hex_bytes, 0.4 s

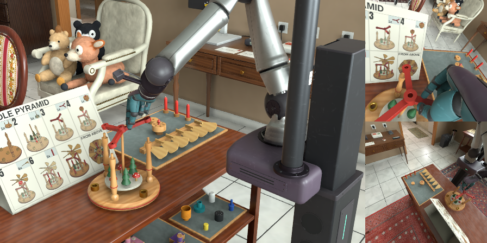R -158 554 1241, -26 96 -7, -27 0 96, 1, tips 16 36 124, 16 59 125, 7 45 63, -10 43 56, -22 42 51. Base. Camera 790, 0 40 92, 100 -1 0

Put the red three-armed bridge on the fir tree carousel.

7F17F880E7E2A9E7FFFE6800800800800800800800800800800800800800800800800800800
